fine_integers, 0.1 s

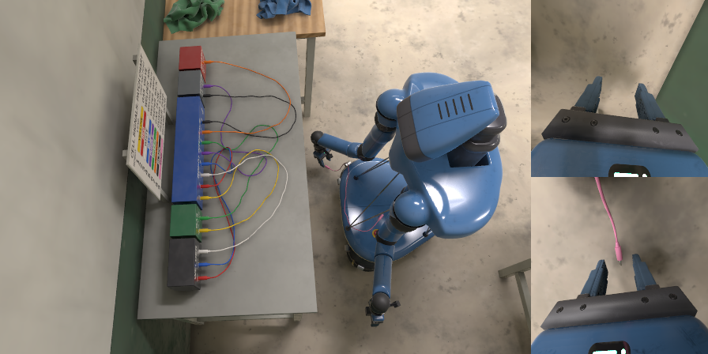R 280 -356 65, -23 24 -94, 72 69 0, 45. L 160 538 292, 0 20 -98, 1 98 20, 60. Base. Camera 532 662 2343, 4 -38 -92, -100 4 -6
28017,-35579,6457,-11067,-25909,-1927,4530,15983,53769,29153,-120,-31232,-3134,5965,0,0,0

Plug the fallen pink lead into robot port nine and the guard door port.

27814,-35482,5934,-11182,-25864,-1946,3430,15982,53768,29149,-120,-31233,-3134,5965,11,-1,-1
